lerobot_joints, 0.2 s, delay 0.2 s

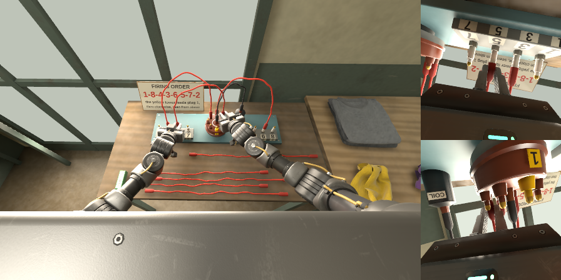R joints 26 13 -54 70 11 -22 33, 663 -66 122, 84 33 -43, -37 93 0, 16. L joints 11 12 -34 80 14 -28 20, 617 162 93, 86 -12 -50, 14 99 0, 16. Torso joints 919. Base. Head 0 60. Camera 119 0 817, 50 0 -87, 0 -100 0
{"right_j1.pos": 26.0, "right_j2.pos": 12.6, "right_j3.pos": -54.1, "right_j4.pos": 70.1, "right_j5.pos": 10.9, "right_j6.pos": -22.1, "right_j7.pos": 33.4, "right_grip.pos": 14, "left_j1.pos": 10.7, "left_j2.pos": 11.7, "left_j3.pos": -34.2, "left_j4.pos": 80.0, "left_j5.pos": 13.8, "left_j6.pos": -28.1, "left_j7.pos": 19.7, "left_grip.pos": 14, "t1.pos": 918.7, "forward.pos": 0.0, "left.pos": 0.0, "turn_left.pos": 0.0, "pan.pos": -0.1, "tilt.pos": 60.0}

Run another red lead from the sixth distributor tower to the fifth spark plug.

{"right_j1.pos": 26.1, "right_j2.pos": 12.5, "right_j3.pos": -54.2, "right_j4.pos": 69.7, "right_j5.pos": 11.2, "right_j6.pos": -21.5, "right_j7.pos": 33.2, "right_grip.pos": 24, "left_j1.pos": 10.9, "left_j2.pos": 11.7, "left_j3.pos": -34.1, "left_j4.pos": 80.0, "left_j5.pos": 13.6, "left_j6.pos": -28.3, "left_j7.pos": 19.7, "left_grip.pos": 23, "t1.pos": 919.2, "forward.pos": 0.0, "left.pos": 0.0, "turn_left.pos": 0.0, "pan.pos": 0.0, "tilt.pos": 60.0}
